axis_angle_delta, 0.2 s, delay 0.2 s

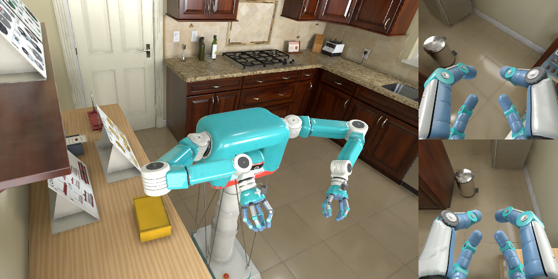R 487 -231 319, 81 -1 -59, -42 -71 -56, 28, tips 0 -21 123, 21 0 123, 0 21 123, -21 0 123. L 495 163 200, 57 -57 -60, -22 -80 56, 45, tips 0 29 123, 29 0 123, 0 -29 123, -29 0 123. Base. Camera 900 -709 1029, -72 42 -55, 45 89 9

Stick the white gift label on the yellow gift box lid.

right position: -0.2 -0.1 0.1; rotation: 0.34 -0.94 0.03 0.2; gripper: 2.8; thumb: 0.0 0.0 0.0; index: 0.0 0.0 0.0; middle: 0.0 0.0 0.0; ring: 0.0 0.0 0.0
left position: -0.2 -0.1 0.1; rotation: 0.42 -0.90 0.11 0.1; gripper: 4.6; thumb: 0.0 0.0 0.0; index: 0.1 0.0 0.1; middle: 0.0 0.0 0.0; ring: 0.0 0.0 0.0
base: -4.4 0.3 -2.2
